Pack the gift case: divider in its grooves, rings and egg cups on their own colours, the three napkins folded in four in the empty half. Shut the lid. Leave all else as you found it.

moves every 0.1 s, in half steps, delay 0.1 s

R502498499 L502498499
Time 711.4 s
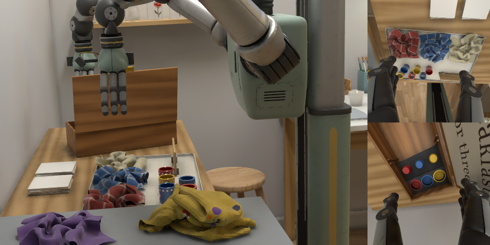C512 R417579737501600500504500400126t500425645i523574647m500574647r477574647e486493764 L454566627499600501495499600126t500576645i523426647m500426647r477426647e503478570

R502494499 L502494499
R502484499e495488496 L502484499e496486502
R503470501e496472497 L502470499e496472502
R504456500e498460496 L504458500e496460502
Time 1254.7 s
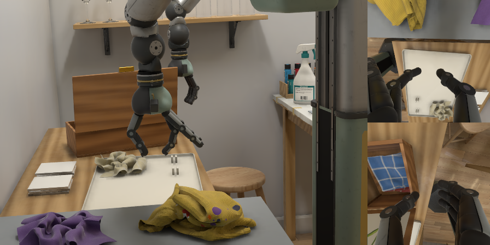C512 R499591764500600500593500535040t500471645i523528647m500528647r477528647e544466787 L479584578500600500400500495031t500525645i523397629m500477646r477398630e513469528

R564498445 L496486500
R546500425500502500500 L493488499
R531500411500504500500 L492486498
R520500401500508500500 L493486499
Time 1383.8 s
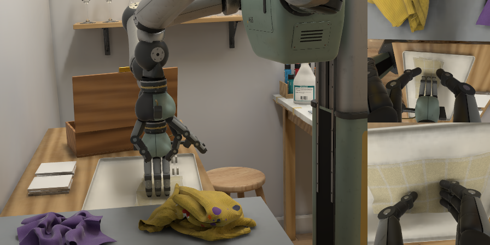C512 R480621614500600498505498400045t500467645i523531646m500531646r477531646e469515680 L481588577500600500400500495030t500525645i523397629m500477647r477398630e518480524

Rt500508501m500495501
R503506501t500509500i500496501m500494500r500496501
Rt500509500i500496501m500494500r500496501
Rt500509500i500496501m500494500r500496501
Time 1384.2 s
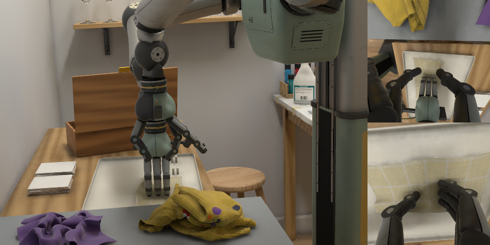C512 R480621614500600498505498400034t500474645i523527648m500526647r477527648e469515680 L481588577500600500400500495030t500525645i523397629m500477647r477398630e518480524

Rt500509500i500495501m500494500r500495501
Rt500509499i500494500m500493499r500494500
Rt500510499i500494500m500493499r500493500
Rt500510498i500493499m500493498r500493499
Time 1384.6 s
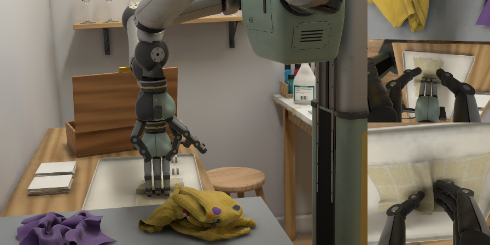C512 R480621614500600497505497400017t500484645i523522648m500519647r477522649e469515681 L481588577500600500400500495030t500525645i523397629m500477647r477398630e518481524

Ri500494500m500493499r500493499
Ri500494500m500493499r500493499
Ri500494500m500494499r500493499
Ri500494499m500493498
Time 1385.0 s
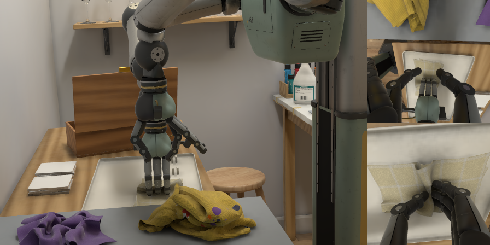C512 R480621614500600496505496400002t500492644i523516647m500512646r477515648e469515681 L481588577500600500400500495030t500525645i523397629m500477647r477398630e518480524

Rm500493498
hold
hold
hold
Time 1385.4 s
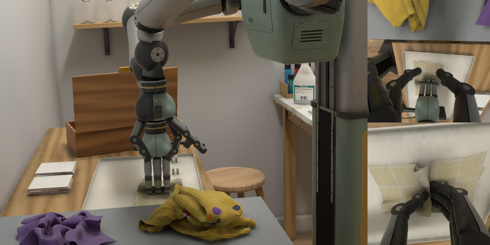C512 R480621614500600496505496400001t500492644i523511647m500510646r477511647e469515681 L481588577500600500400500495030t500525645i523397629m500477647r477398630e518480524

hold
R501500506
R501498506
R502492504
R501486502
R501482502
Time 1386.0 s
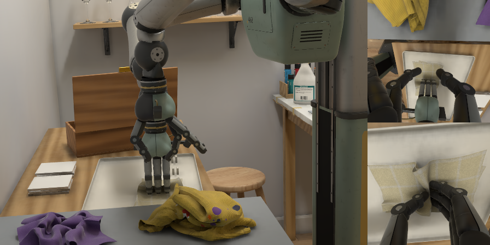C512 R480620614500600497505497400000t500492644i523510646m500510646r477510647e469515681 L481588577500600500400500495030t500525645i523397629m500477647r477398630e518480524

R501478502
R501474502
R502468504
R505462502e496472497
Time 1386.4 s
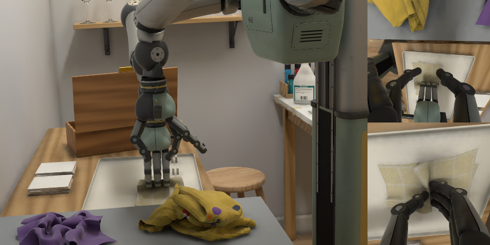C512 R480616614500600497505497400000t500492644i523510646m500510646r477510647e468512682 L481588577500600500400500495030t500525645i523397629m500477647r477398630e518480524

R508458502502500499500
R514454504
R517448507e496458497
R521444509503500501500e498442496
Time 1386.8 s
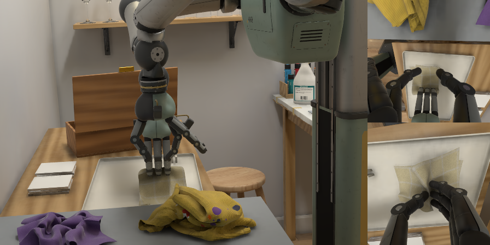C512 R481607614501600498505498400000t500492644i523510646m500510646r477510647e468506682 L481588577500600500400500495030t500525645i523397629m500477647r477398630e518480524

R524442510e500444496
R525446509e501442497
R527448508e505442493
R525456509502500499500e506444494
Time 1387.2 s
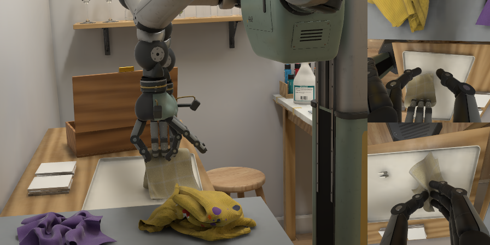C512 R486595616500600499505499400000t500492644i523510646m500510646r477510647e467494681 L481587577500600500400500495030t500525645i523397629m500477647r477398630e518480524

R522464507e508452494
R514472506e505468497
R511482503
hold
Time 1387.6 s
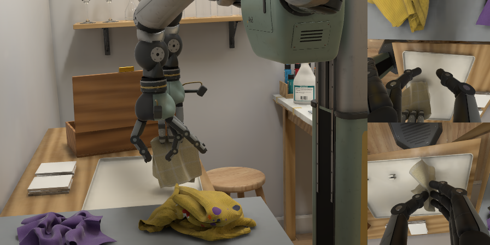C512 R490587617500600500505500400000t500492644i523510646m500510646r477510647e469484680 L481587577500600500400500495030t500525645i523397629m500477647r477398630e518480524

hold
hold
hold
hold
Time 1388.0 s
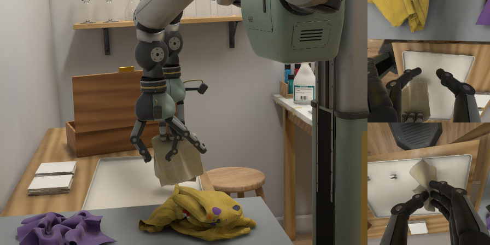C512 R491587617500600500505500400000t500492644i523510646m500510646r477510647e469483680 L481588577500600500400500495030t500525645i523397629m500477647r477398630e518480524

hold
hold
hold
hold
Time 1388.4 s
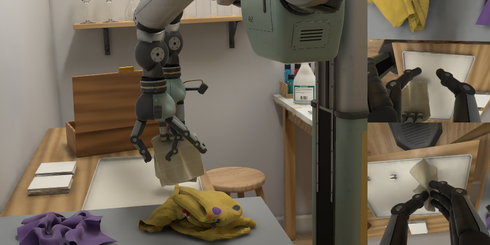C512 R491587617500600500505500400000t500492644i523510646m500510646r477510647e469483680 L481588577500600500400500495030t500525645i523397629m500477647r477398630e518480524

hold
hold
hold
hold
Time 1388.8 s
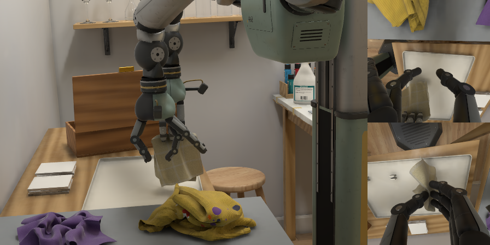C512 R491587617500600500505500400000t500492644i523510646m500510646r477510647e469483680 L481588577500600500400500495030t500525645i523397629m500477647r477398630e518480524

hold
hold
hold
hold
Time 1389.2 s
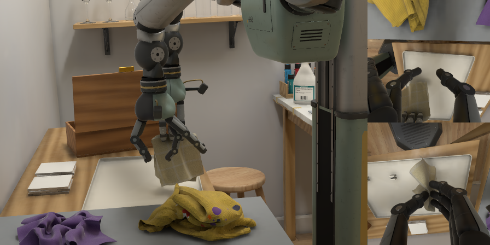C512 R491587617500600500505500400000t500491644i523510646m500510646r477510647e469483680 L481588577500600500400500495030t500525645i523397629m500477647r477398630e518480524

hold
hold
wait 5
Re501498497 Le496494505
Re500494496 Le493490504
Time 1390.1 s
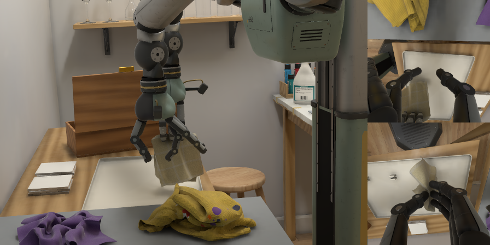C512 R491587617500600500505500400000t500492644i523510646m500510646r477510647e469483680 L481588577500600500400500495030t500525645i523397629m500477647r477398630e518480524

R501500502e499492494 L502500504e491490505
Re499494494 Le491490505
Re499494494 Le491490505
Re499492494 Le490490503
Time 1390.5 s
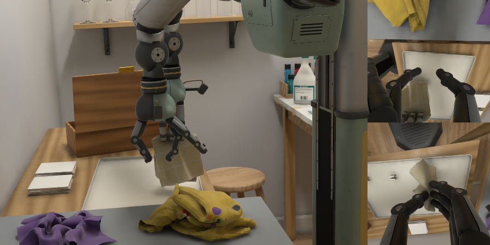C512 R491587617501600500505500400000t500492644i523510646m500510646r477510647e469481679 L481588577500600500400500496030t500525645i523397629m500477647r477398630e517478525

Re498488492 Le488486504
Re500486491 Le489484506
Re499490494 Le489486506
Re499490494 Le490486507
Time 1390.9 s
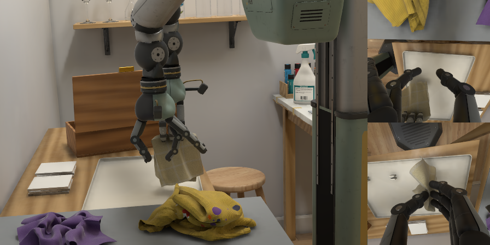C512 R491587617501600500505500400000t500492644i523510646m500510646r477510647e468478677 L481588577500600500400500495030t500525645i523397629m500477647r477398630e515475526

Re501488493 Le490484507
Re501488493 L504498503e491484505
Re502486495 Le492486506
R501498502e502488495 Le492488506
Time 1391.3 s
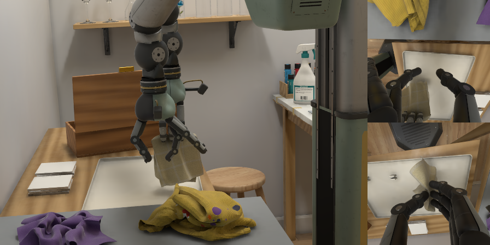C512 R491587617501600500505500400000t500491644i523510646m500510646r477510647e469476676 L481588577500600500400500495030t500525645i523397629m500477647r477398630e513471527

Re503490496 Le494490506
Re503492496 L501496502e494490506
R502498504 Le496490505
Re501496497 Le497494504
